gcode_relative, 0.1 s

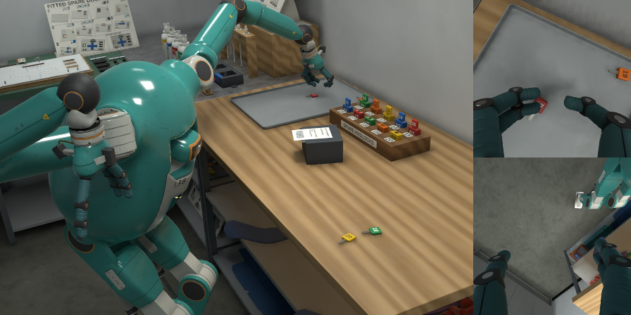R 203 -464 254, 0 0 -100, 0 100 0, 126, tips 0 -75 146, 12 74 147, -12 74 147. L 333 814 48, 20 34 -92, 90 -44 3, 32, tips 0 25 130, 12 -24 131, -12 -24 131. Base. Camera 807 -1253 818, -34 83 -45, 94 34 -8

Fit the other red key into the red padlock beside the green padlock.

T2 G91 G1 X0.2 Y-0.1 Z-0.7 A0.0 B0.0 C0.0 S31.5
